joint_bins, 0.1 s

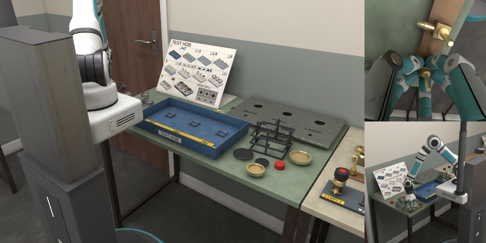R joints -49 36 117 9 31 -103, 333 344 32, -11 -1 -99, -81 59 8, 15, tips 0 -17 146, 14 -5 147, 9 12 146, -9 12 146, -16 -5 146. Torso joints 695. Base. Camera -418 -760 632, 68 57 -47, 63 -77 -3

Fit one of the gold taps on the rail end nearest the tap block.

128 128 128 128 128 128 0 128 128 128 128 128 128 128 128 128 128 128 128 128 128 128 128 128 128 128
